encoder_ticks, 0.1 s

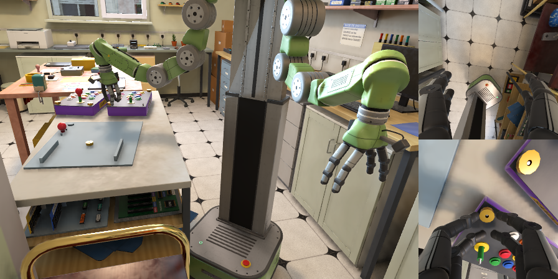R joints 77 11 34 69 98 165 134, 159 -647 74, -13 4 -99, -32 -95 0, 29, tips 19 -23 146, 18 22 146, -18 11 143, -18 -12 143. L joints 38 -11 78 49 113 156 -144, 416 462 139, 0 0 -100, 79 -62 0, 126, tips 18 74 147, 18 -74 147, -18 -74 147, -18 74 147. Torso joints 750. Base. Camera 1109 442 494, -80 -45 -41, -50 86 3
2919,2179,2440,2828,3158,3923,3569,29,19,-23,146,18,22,146,-18,11,143,-18,-12,143,2484,1924,2937,2602,3330,3828,414,126,18,74,147,18,-74,147,-18,-74,147,-18,74,147,750,0,0,2048

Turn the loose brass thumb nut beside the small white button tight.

2918,2178,2441,2828,3162,3917,3556,36,19,-27,146,18,25,147,-18,23,146,-18,-24,146,2484,1924,2937,2601,3330,3828,413,126,18,74,147,18,-74,147,-18,-74,147,-18,74,147,750,0,0,2048
